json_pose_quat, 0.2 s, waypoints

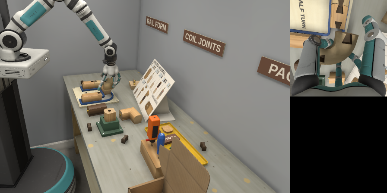R 563 170 909, -1 19 -98, 92 -37 -9, 52, tips 0 -35 146, 89 -29 145, 19 27 146, -19 27 146, -100 -33 140. Base. Camera 706 -1211 1520, 6 89 -45, 100 -3 7
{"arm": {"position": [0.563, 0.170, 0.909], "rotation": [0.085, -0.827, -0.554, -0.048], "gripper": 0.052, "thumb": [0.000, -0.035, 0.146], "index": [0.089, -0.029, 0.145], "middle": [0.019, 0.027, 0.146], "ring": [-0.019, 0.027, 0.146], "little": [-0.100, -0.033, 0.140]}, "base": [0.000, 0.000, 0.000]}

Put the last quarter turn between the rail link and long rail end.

{"arm": {"position": [0.560, 0.160, 0.881], "rotation": [0.096, -0.822, -0.560, -0.032], "gripper": 0.037, "thumb": [0.000, -0.012, 0.136], "index": [0.089, -0.028, 0.146], "middle": [0.010, 0.008, 0.138], "ring": [-0.009, 0.008, 0.138]}}
